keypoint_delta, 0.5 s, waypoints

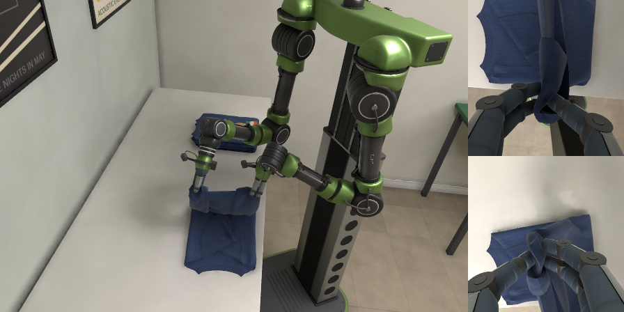R -90 943 1075, -21 98 2, 10 0 99, 2, tips 0 -16 144, 12 3 146, -12 2 147. L 125 943 1061, -21 98 3, 10 -1 99, 2, tips 0 6 145, 12 -12 147, -12 -13 146. Base. Camera 1175, 3 59 80, 100 -5 0

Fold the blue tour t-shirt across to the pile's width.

R491547448511501504511501495t500528485i500478487m500476486 L492546451510502492511502501t500470480i500527487m500524489 B500500500
